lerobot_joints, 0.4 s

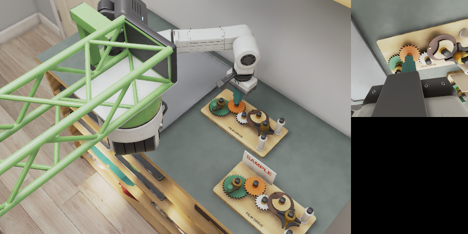R joints -53 76 89 98 -76 -93 -42, 792 17 896, -1 0 -100, -3 -100 0, 0. Torso joints 403. Base. Camera 50 -431 1916, 42 43 -80, 70 -71 -2
{"j1.pos": -53.2, "j2.pos": 75.6, "j3.pos": 88.9, "j4.pos": 97.6, "j5.pos": -76.2, "j6.pos": -93.1, "j7.pos": -42.0, "grip.pos": 0, "t1.pos": 403.3, "forward.pos": 0.0, "left.pos": 0.0, "turn_left.pos": 0.0}

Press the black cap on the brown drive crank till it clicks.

{"j1.pos": -57.3, "j2.pos": 76.7, "j3.pos": 87.4, "j4.pos": 101.7, "j5.pos": -77.7, "j6.pos": -95.2, "j7.pos": -41.7, "grip.pos": 0, "t1.pos": 403.7, "forward.pos": 0.1, "left.pos": 0.0, "turn_left.pos": 0.0}
